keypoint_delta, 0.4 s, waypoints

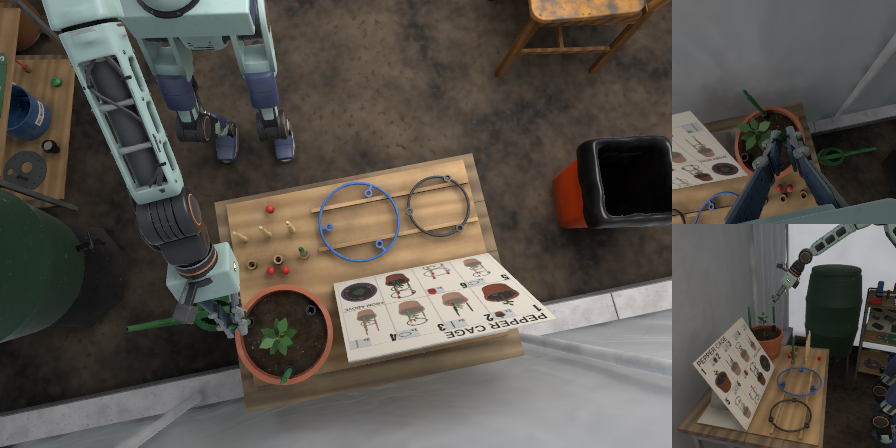R -182 807 -48, 14 82 -56, -97 1 -24, 10. Base. Camera 1097, 0 99 17, 100 0 0

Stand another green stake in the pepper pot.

R501505500489500495508499500 B500500500
